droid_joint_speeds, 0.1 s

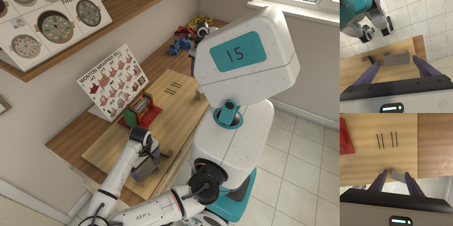R joints -40 100 59 107 -76 105 -138, 370 -431 1050, 0 0 -100, -26 -97 0, 63. L joints 100 57 -89 137 -79 93 71, 302 200 966, 0 0 -100, 16 99 0, 119. Torso joints 352. Base. Camera 33 453 1773, 33 -55 -77, -86 -51 0

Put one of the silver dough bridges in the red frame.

[0.00, 0.00, 0.00, 0.00, 0.00, 0.00, 0.01, 0.50, -0.12, 0.07, -0.08, 0.03, -0.18, -0.07, 0.04, 0.07, 0.000, 0.000, 0.000, 0.00]
